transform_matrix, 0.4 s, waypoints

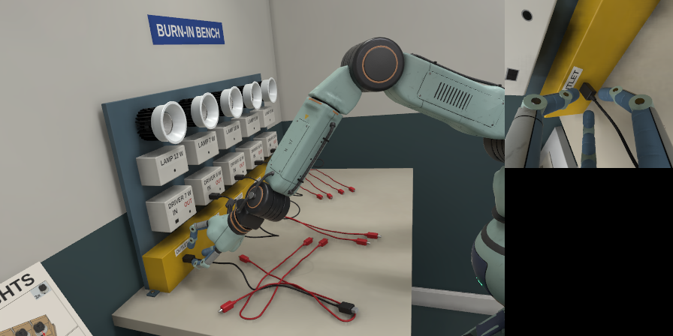R 675 244 870, 82 -3 -58, -58 1 -82, 33, tips 0 -24 146, 21 12 146, -22 13 147. Base. Camera 180 926 1298, 41 -87 -27, -91 -39 -13
matrix: -0.028 -0.578 0.816 0.675 -1.000 0.006 -0.030 0.244 0.012 -0.816 -0.577 0.870; gripper: 0.033; thumb: 0.000 -0.024 0.146; index: 0.021 0.012 0.146; middle: -0.022 0.013 0.147
base: 0.000 0.000 0.000

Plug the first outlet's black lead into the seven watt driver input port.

matrix: -0.209 -0.592 0.778 0.610 -0.970 0.225 -0.089 0.247 -0.123 -0.774 -0.622 0.891; gripper: 0.020; thumb: 0.000 -0.017 0.144; index: 0.013 0.007 0.143; middle: -0.012 0.006 0.143
